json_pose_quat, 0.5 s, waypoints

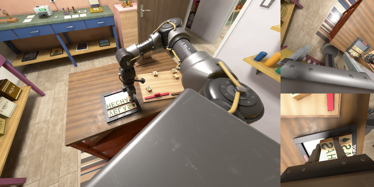R 445 -288 917, 0 0 -100, -94 34 0, 42. L 583 238 1314, 1 0 -100, 1 -100 0, 110. Base. Head -43 53. Camera 88 -51 1491, 45 -41 -79, -68 -73 -1
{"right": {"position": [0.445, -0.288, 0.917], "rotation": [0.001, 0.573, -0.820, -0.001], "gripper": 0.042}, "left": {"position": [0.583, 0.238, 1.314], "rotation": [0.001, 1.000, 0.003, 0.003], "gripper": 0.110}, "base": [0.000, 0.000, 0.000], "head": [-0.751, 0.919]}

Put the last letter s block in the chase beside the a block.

{"right": {"position": [0.443, -0.285, 0.901], "gripper": 0.035}, "left": {"rotation": [0.002, 1.000, 0.002, 0.003]}}
